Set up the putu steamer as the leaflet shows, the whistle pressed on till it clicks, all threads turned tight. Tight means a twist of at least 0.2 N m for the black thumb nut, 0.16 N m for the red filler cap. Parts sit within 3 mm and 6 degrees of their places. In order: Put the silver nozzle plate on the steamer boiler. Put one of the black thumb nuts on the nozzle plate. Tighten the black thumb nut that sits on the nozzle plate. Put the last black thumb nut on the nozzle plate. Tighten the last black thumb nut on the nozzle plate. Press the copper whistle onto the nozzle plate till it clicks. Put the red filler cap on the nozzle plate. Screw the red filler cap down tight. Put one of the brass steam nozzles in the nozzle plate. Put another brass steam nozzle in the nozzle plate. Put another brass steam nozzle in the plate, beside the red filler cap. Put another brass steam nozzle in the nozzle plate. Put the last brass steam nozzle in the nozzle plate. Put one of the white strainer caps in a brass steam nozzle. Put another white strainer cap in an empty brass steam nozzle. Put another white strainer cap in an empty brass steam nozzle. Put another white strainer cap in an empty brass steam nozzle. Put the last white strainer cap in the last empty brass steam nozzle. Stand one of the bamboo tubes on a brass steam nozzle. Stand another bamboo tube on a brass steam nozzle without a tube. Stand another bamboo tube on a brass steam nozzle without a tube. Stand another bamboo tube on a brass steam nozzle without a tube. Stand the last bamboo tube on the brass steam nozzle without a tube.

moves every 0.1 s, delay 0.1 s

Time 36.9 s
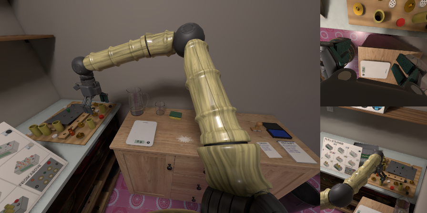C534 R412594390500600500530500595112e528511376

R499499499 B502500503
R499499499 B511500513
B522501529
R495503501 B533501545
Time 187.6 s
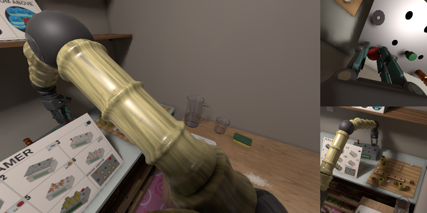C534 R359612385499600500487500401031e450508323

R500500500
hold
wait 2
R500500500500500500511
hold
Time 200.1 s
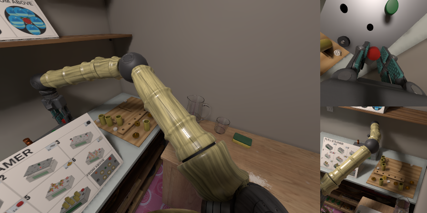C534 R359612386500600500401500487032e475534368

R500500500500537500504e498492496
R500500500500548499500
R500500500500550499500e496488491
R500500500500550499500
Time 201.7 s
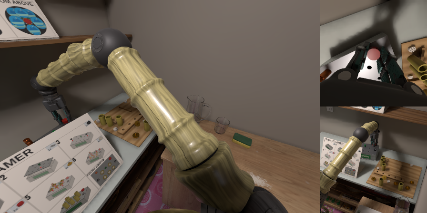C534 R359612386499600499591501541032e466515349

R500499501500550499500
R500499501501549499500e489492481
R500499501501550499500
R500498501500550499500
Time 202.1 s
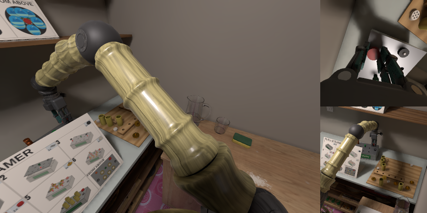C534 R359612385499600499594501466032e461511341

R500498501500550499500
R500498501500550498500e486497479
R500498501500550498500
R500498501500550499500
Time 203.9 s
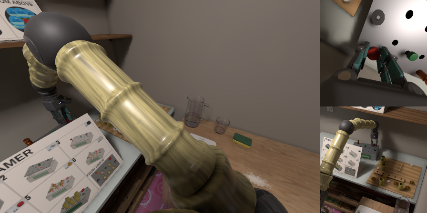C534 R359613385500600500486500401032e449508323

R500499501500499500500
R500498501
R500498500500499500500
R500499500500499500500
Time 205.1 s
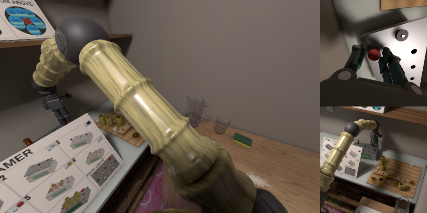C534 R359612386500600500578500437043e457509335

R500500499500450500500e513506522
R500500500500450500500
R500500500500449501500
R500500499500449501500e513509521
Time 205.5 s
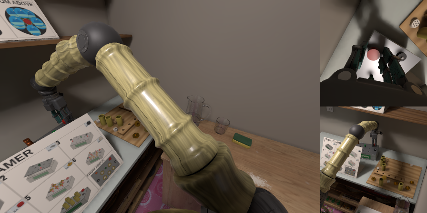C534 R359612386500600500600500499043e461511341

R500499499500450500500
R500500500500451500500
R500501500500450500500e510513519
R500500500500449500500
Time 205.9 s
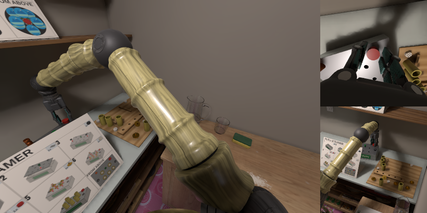C534 R359612386500600500565500576043e467517352

R500500500500449501500
R500499499500450501500
R500500498500450500500e508513515
R500501500500450500500
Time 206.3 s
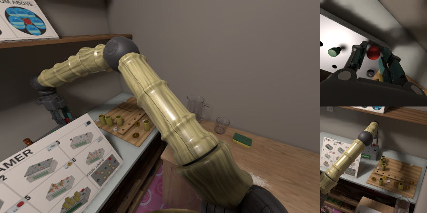C534 R359612386500600500493500600043e471522359

R500501501500450500500
R500500499500450501500e507514513
R500499499500450501500
R500500500500450500500
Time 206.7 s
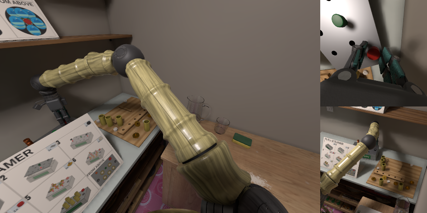C534 R359612386499600500432500573043e473526363

R500500500500450500500e505513510
R500500499500451501500
R500501500500462501500
R500500500500476500500
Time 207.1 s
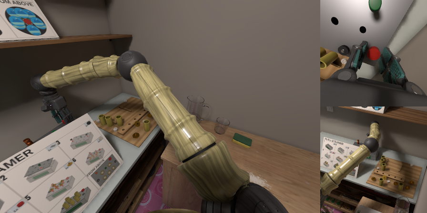C534 R359612386499600500400499504043e475533368

R500500499500489500500
R500500499500497500500
hold
R500500500500500500460
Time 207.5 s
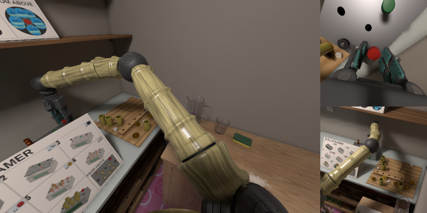C534 R359612386500600500400500494043e475533368

R500500500500500500460
R500500499500500500462
hold
R500500499500502500500
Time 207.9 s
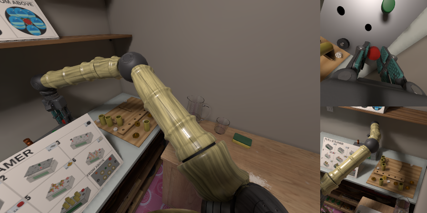C534 R359613386500600500400500493031e475533368

R500500499500518500500e500499499
R500500499500537500500
R500500500500546500500
R500500500500547499500e496489492
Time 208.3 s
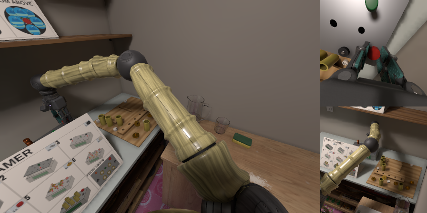C534 R359612386499600500405500530031e475531367

R500500500500547499500
R500500500500547499500
R500500500500547499500e494489489
R500500500499548499500
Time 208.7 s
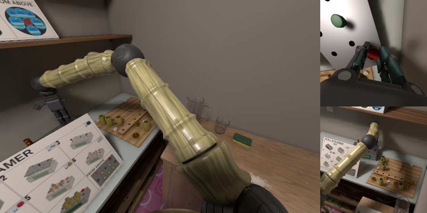C534 R359613386499600500456499590031e473525362

R500500500499548499500
R500500500499547499500e492490488
R499500500499547499500
R500499501499548499500
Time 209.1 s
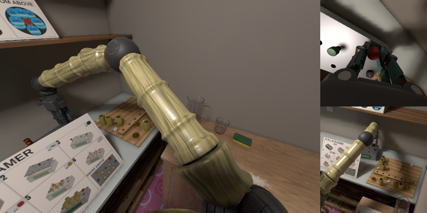C534 R359613386499600500518500598031e471521358

R500499501499547499500e492491487
R500499501500547499500
R500499501500547500500
R500499501500546500500e492492486
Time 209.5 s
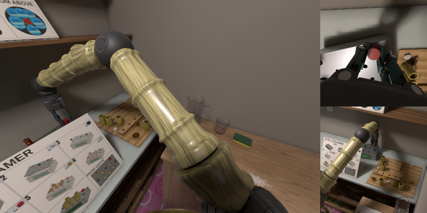C534 R359613385499600500584501554031e465515349

R500499501500538499500
R500499501500527500500
R500499501500522500500
R500499501500522499500
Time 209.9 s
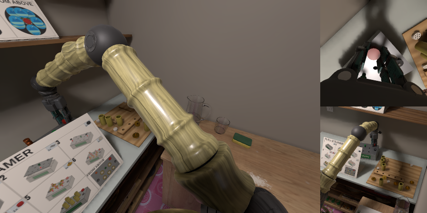C534 R359613385499600499600501509031e463512345

R500499502500522499500
R500499501500521499500
R500499502501521499500e496497493
R500499502501521499500
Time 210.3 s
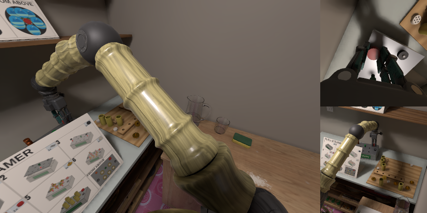C534 R359613385499600499597501476031e461511341

R500499502500521499500
R500499502500522499500
R500499502500522499500
R500499501501521499500
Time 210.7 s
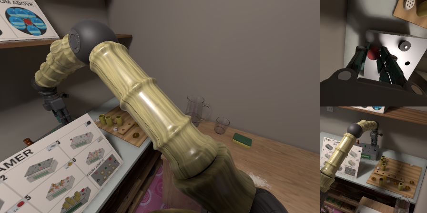C534 R359613386499600499586500449031e459510338

R500499501501516499500
R500500500500498500500
hold
hold
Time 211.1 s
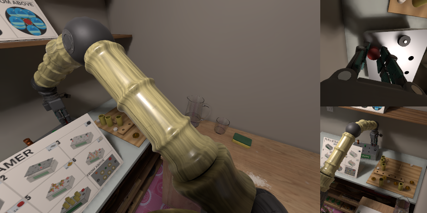C534 R359613385499600499580500440031e457510336

hold
hold
R500500500500504500500
R500500500500509500500
R500500500500508500500
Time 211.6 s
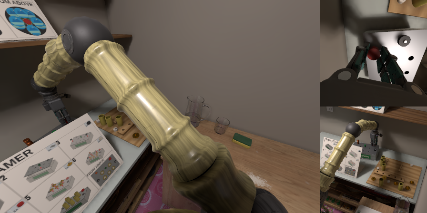C534 R359613385499600500578500437031e457509335

hold
hold
R500500500500506500500
R500500500500511500500
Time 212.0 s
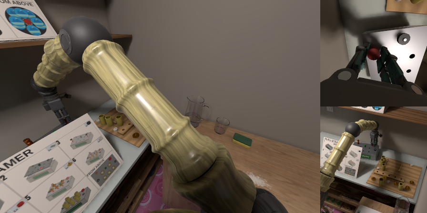C534 R359613385499600500573500432031e457509334

R500500500500509500500
hold
hold
R500500500500502500511
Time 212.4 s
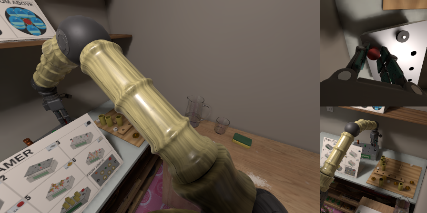C534 R359613385499600500569500427031e456509333

hold
hold
hold
hold
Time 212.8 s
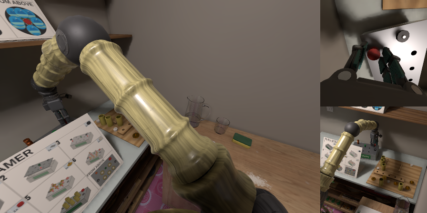C534 R359613385499600500568500426042e456509333

hold
R500491500
R501482500500500500484
R509478501500496500500
R520481502500491500500e521482506
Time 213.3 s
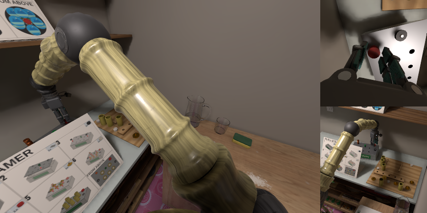C534 R359608385499600500568500427027e458506332

R535490504500485500500
R546498506500479500500
R550502506500476500500
R550502506499474500500
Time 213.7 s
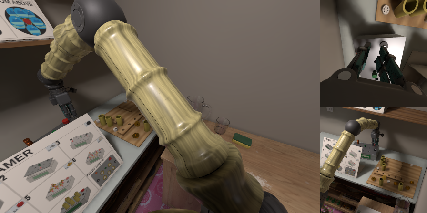C534 R373605387499600500582501443026e470498336

R551502506499473499500e547485522
R551502506500472499500e548488522
R551502506500470500500e549490521
R550502506500470500500e549493520
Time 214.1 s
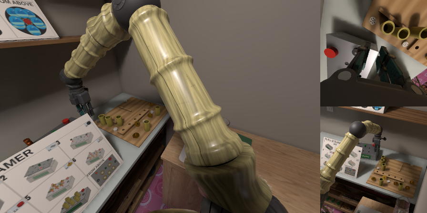C534 R396606390499600500598501481026e490490345

R551502506500470499500e551496520
R551502506500470499500e552499520
R551502506500470499500
R550502506500470499500
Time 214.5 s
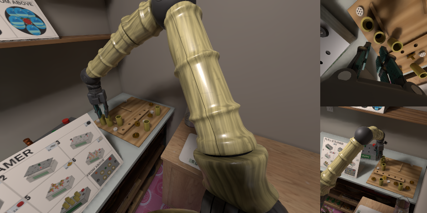C534 R418607392499600500596501528026e513488354

R550502506500470499500
R551502506500471500500e556508515
R551502506500473500500e557511514
R551502506500474499500e556511510
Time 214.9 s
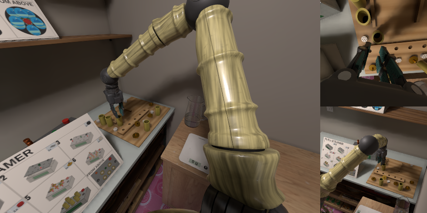C534 R443609396499600500570501571026e544491362

R550503505500476499500e553513507
R548506505500478499500
R537511505500484499500
R524515504500490499500
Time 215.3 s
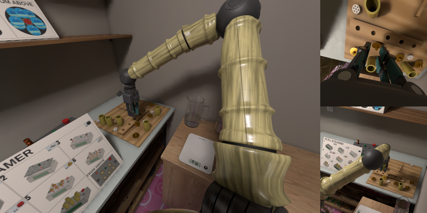C534 R462610398499600500544500590026e562495364

R511510502
R503503500500499499500
R500499499
hold
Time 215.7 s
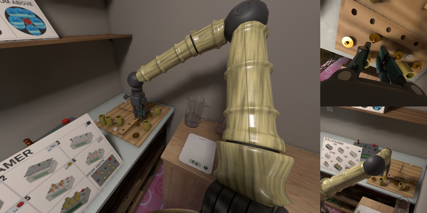C534 R469615399500600500535500594026e567498365

hold
hold
hold
R499492498
R499486497500501500500
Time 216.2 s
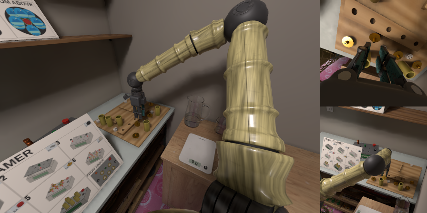C534 R469615399500600500535500594026e567498365

R500496497e503500499
R500510498500501500500
R500511500
hold
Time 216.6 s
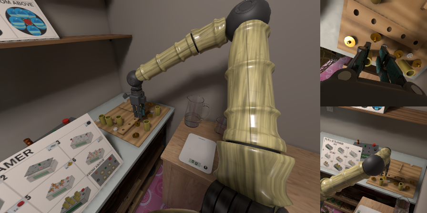C534 R469613398500600500536500593026e567497364

R500499499
hold
hold
hold
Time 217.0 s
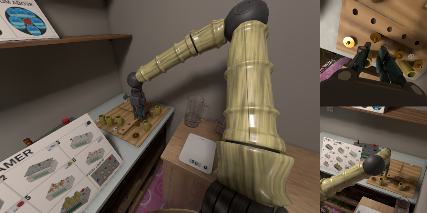C534 R469614398500600500536500593026e567497364

hold
hold
hold
R500511499
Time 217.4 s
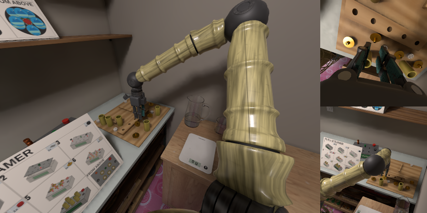C534 R469614398500600500536500593026e567497364

R500523498
R500529499e491510511
R500529500e492511511
R500524500
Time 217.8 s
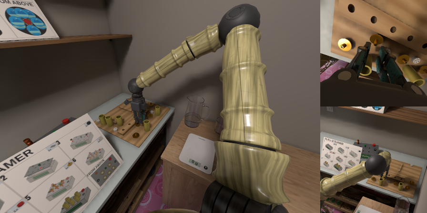C534 R469625398500600500536500593026e564500367

R500517499
R499508499
hold
hold
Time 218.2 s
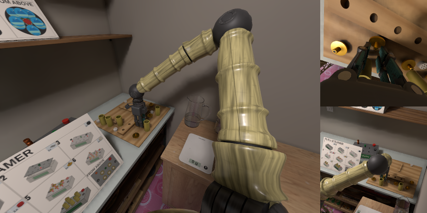C534 R469631398500600500536500593026e561502370

R500500500500500500474
hold
hold
hold
hold
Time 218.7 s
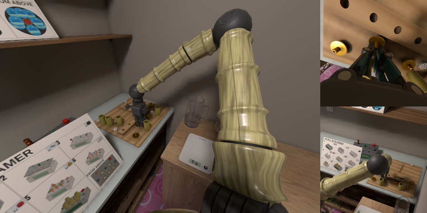C534 R469631398500600500536500593011e561503370

hold
R500490500
R500481500
R498474499e509493493
R494471497499501499500e505493493
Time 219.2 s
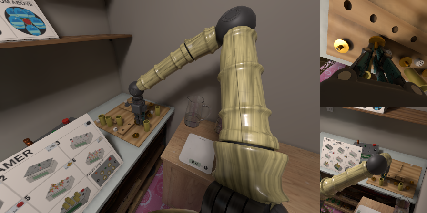C534 R469626398500600500536500593011e562501368

R482472493497502497500
R468475488496504495500
R457479485496506494500
R453481482495506493500e449493498
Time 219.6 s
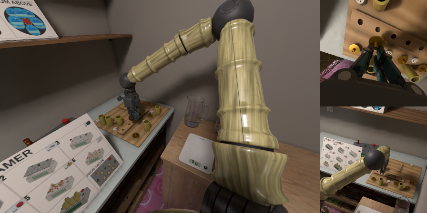C534 R457613393506600495542502591011e551495365

R453483481494506493500e449497499
R454484482494507493500e449498497
R453485480494508493500e448500496
R453488476494508493500e449503495
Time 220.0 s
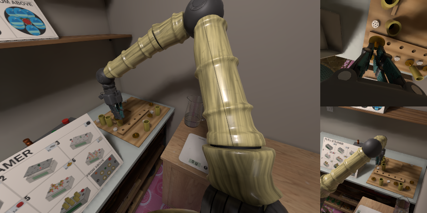C534 R439606386516598486550504586011e534494364

R455490474494508492500e449505493
R456492473494508492500e450507492
R457495471494508492500e452510492
R458497468494507493500e454512492
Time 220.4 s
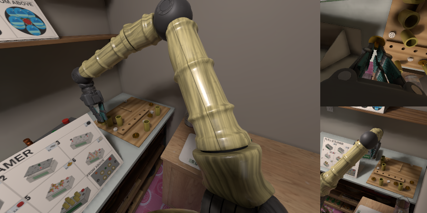C534 R419602374525594475561504579011e511496361

R459499467494507493500e455513491
R459499466494508492500e456514490
R460500465494508492500
R460500465494507493500
